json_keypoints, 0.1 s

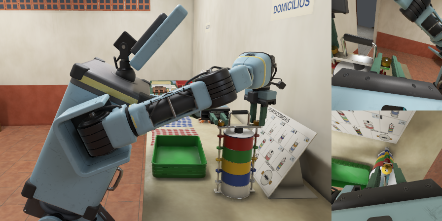R 596 -16 294, 0 0 -100, 37 -93 0, 35. L 458 -13 295, 0 -100 -9, -100 0 0, 27. Base. Camera 189 -928 580, 7 97 -25, 100 -7 0
{"right": {"points": [596.1, -16.2, 414.4, 585.8, 9.4, 294.4, 605.9, -41.4, 294.3]}, "left": {"points": [457.8, 106.2, 305.9, 434.4, -13.3, 295.5, 481.0, -13.3, 295.5]}, "base": [0.0, 0.0, 0.000]}

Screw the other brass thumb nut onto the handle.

{"right": {"points": [596.1, -16.6, 414.3, 576.7, 3.0, 294.4, 615.0, -35.9, 294.2]}, "left": {"points": [457.9, 106.2, 305.8, 439.1, -13.4, 295.4, 476.5, -13.4, 295.4]}, "base": [-0.1, 0.0, 0.000]}
